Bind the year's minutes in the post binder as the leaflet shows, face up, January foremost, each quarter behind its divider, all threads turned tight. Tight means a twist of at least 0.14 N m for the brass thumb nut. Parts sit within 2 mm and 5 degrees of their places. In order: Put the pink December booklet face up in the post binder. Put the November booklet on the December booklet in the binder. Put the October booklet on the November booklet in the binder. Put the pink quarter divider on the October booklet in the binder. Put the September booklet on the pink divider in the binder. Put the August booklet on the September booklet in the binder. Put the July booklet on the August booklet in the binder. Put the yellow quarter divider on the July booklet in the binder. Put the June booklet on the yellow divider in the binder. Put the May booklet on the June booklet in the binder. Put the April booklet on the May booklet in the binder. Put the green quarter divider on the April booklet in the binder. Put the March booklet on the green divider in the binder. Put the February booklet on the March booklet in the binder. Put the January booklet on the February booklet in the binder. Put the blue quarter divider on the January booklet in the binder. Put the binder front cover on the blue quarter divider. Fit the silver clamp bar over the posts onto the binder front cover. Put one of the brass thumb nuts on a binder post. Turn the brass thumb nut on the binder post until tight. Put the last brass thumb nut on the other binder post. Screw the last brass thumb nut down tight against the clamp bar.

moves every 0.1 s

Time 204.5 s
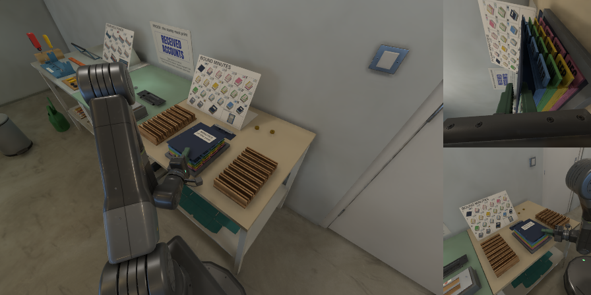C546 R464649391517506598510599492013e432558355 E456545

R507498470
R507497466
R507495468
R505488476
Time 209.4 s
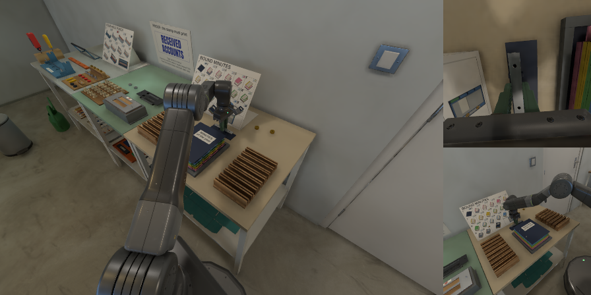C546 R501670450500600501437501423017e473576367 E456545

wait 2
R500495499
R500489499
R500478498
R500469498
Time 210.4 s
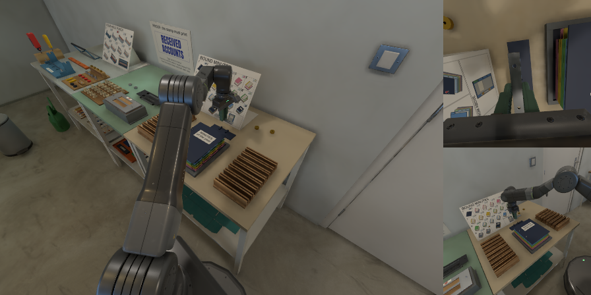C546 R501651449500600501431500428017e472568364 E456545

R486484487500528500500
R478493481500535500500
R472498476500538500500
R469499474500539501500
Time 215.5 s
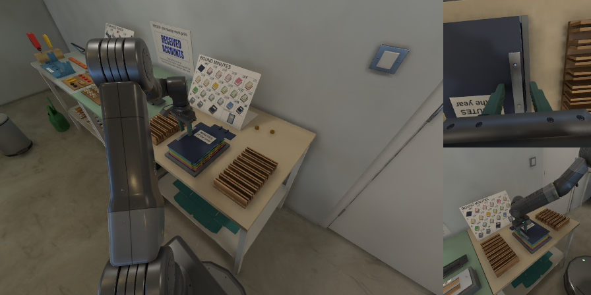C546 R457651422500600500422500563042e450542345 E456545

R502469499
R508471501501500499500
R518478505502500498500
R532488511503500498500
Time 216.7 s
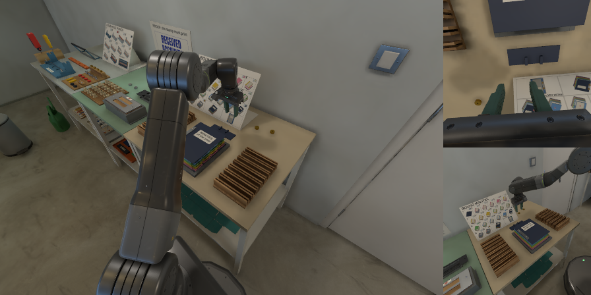C546 R515639442510598514422499563042e476552352 E456545

R568519522505501496500
R560534520504500496500
R549544517503500497500
R533547512503500498500
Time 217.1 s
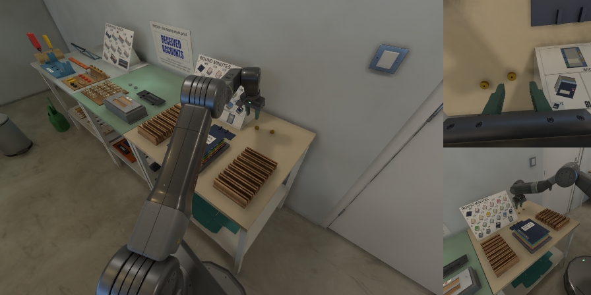C546 R540652451515597518423500563042e489571361 E456545

R520542508
R508526504
R502510501501500499500
R499500499
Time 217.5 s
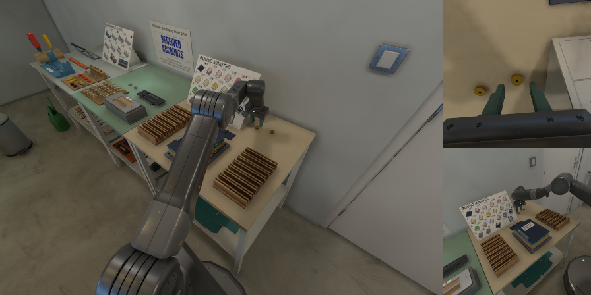C546 R546664453516597520423500563042e492580364 E456545

hold
hold
hold
hold
R500503500500501500500
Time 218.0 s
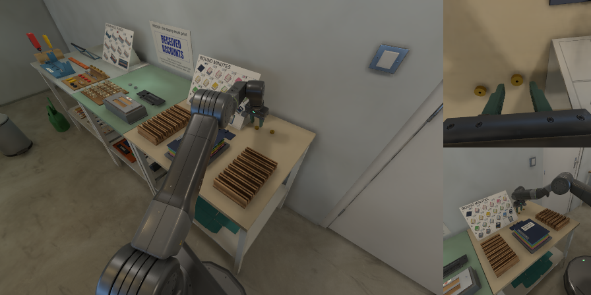C546 R546664453516596521423500564042e492580364 E456545

R501507501500502500500
R502512502500502500500
R502514503500502500500
R502513502500502500500
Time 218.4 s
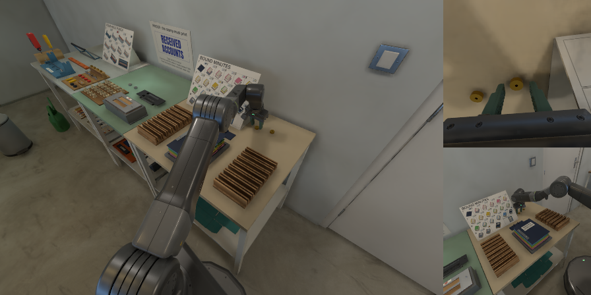C546 R547670455517597520425500566042e492585366 E456545

R502510501500501500460
R501504500501500500460
R500501499500500500460
hold
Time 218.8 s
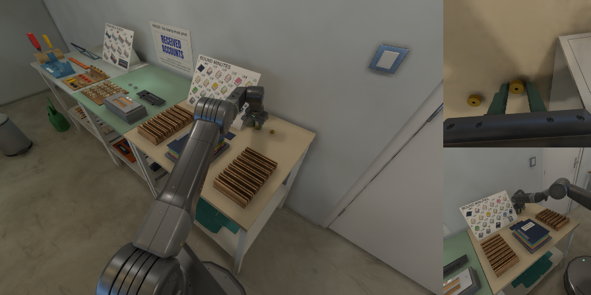C546 R547671455517597520425500566023e493588367 E456545

R500499499500500500469
hold
hold
R499495498
R497488496
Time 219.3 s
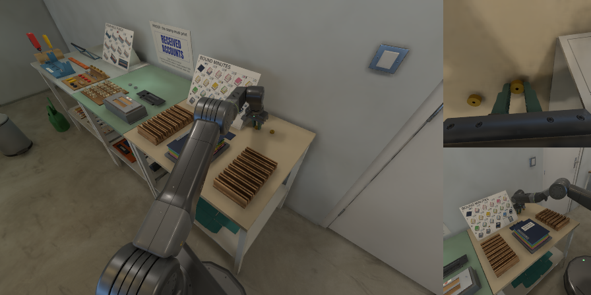C546 R547671455517597520425500566022e493587366 E456545

R494473492500499500500
R490458486500498500500
R482446478500495500500
R473441471500493500500
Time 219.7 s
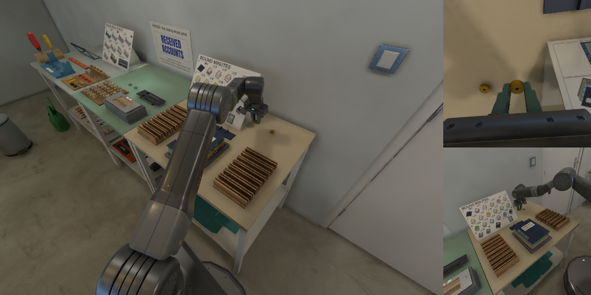C546 R543656450516596521423500563022e490570360 E456545

R459438465500491500500
R447439462500490500500
R436444460499490500500
R431452462499490500500
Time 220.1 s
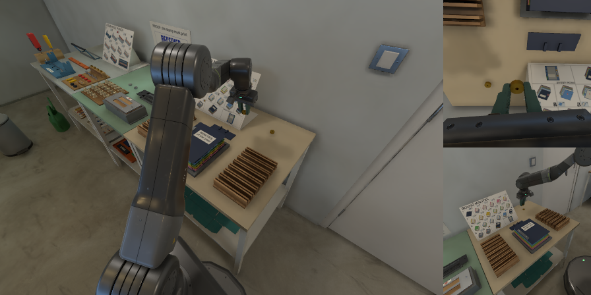C546 R522631435514596523415500552022e477541342 E456545

R431468468499490501500
R434483476499490501500
R437494488499490501500
R439500497499490500500
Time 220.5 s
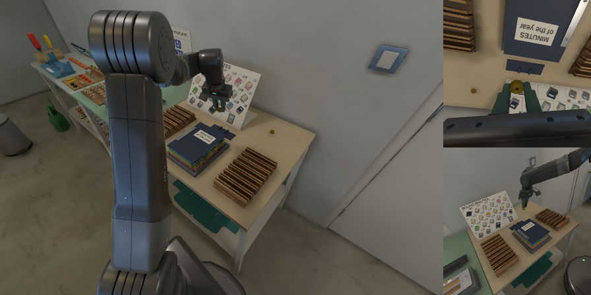C546 R494621425510596525408500539022e464528329 E456545

R442510504500490500500
R445521508500490500500
R452534511500490501500
R460544513500490501500
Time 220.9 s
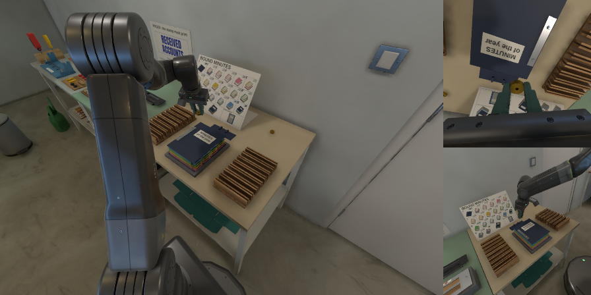C546 R472630428507597525403500525022e456530332 E456545

R474547514500492501500
R485542514501494500500
R494527510
R499510505
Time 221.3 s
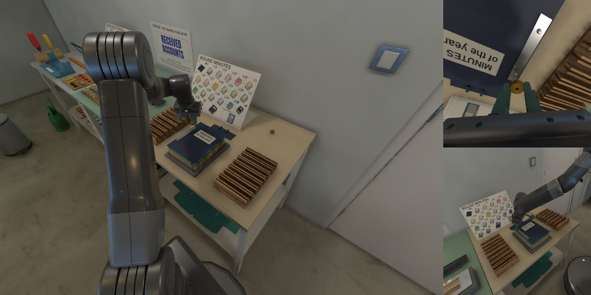C546 R464648434505597526401500516022e452539342 E456545

hold
R500499499
R500499499
hold
hold
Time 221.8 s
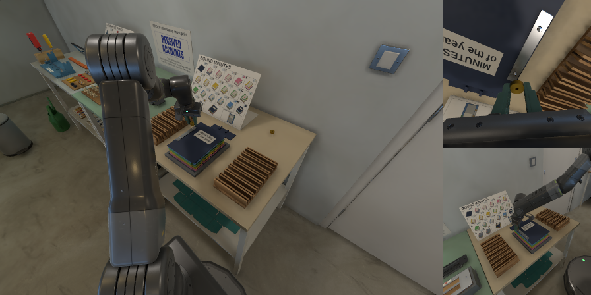C546 R464648434504596526401500516022e452540343 E456545

hold
R500499497
R500499495
R499499493
R499499492
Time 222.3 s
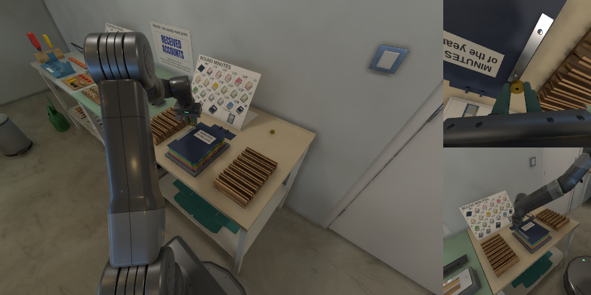C546 R464648433504596526401500517022e452539342 E456545

R500500492
R500500493
R500502496
R500503498
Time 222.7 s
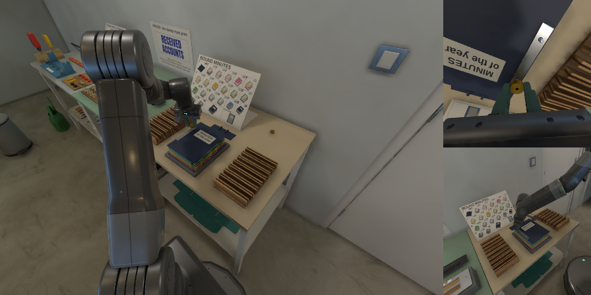C546 R464649431504596526401500516022e452538341 E456545

R500503499
R500502499
R500501498
R500501498
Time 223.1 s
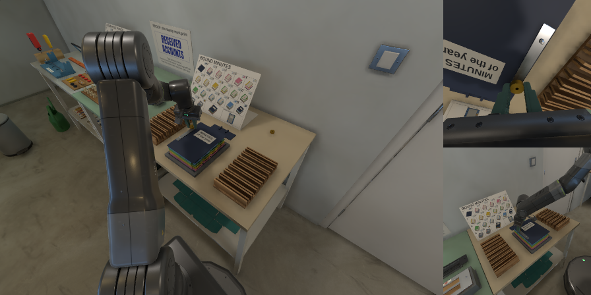C546 R464650431504596526401500516022e452538342 E456545

hold
hold
R500500499500499500513
hold
R500500499500500500500
